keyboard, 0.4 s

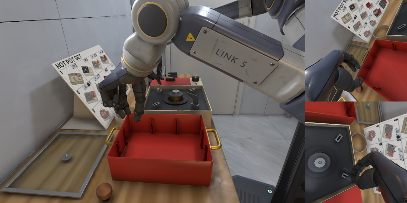R 7 246 764, 24 91 35, -76 40 -51, 0, tips 15 39 124, 23 53 125, 7 54 125, -10 42 56, -22 42 51. L -62 207 371, 0 100 0, 75 0 -66, 24, tips 15 -27 124, 24 -66 125, 7 -66 125, -10 -40 66, -21 -39 60. Base. Camera 399, -2 43 90, 100 5 0

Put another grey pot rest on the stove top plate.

R> f12 s1
